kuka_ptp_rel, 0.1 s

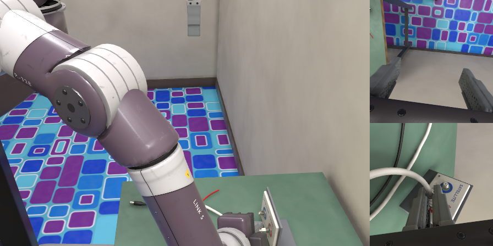R joints 29 92 1 62 -103 -60 97, 563 -251 860, 44 72 -53, -6 62 78, 11. L joints -3 25 7 106 0 42 2, 447 171 1119, 0 0 -100, 0 100 0, 94. Torso joints 837. Base. Camera 450 -712 1410, -3 83 -55, 100 2 -1

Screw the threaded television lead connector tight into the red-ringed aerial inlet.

R: GRIP(7.9)
